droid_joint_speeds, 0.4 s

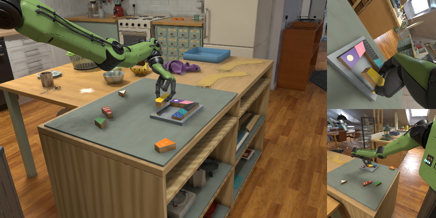R joints 35 44 44 -112 82, 359 -597 84, -31 28 -91, -61 -79 -4, 26, tips 15 25 124, 24 65 125, 5 68 125, -10 43 56. Torso joints 764. Base. Camera -740 -498 516, 91 -8 -40, -10 -99 -3

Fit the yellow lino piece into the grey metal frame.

[-0.01, 0.00, 0.01, -0.01, 0.00, 0.88, 0.000, 0.000, 0.000, 0.000, 0.000, 0.000, 0.000, 0.000, 0.000, 0.000, 0.000, 0.000, 0.000, 0.000, 0.000, -0.009]
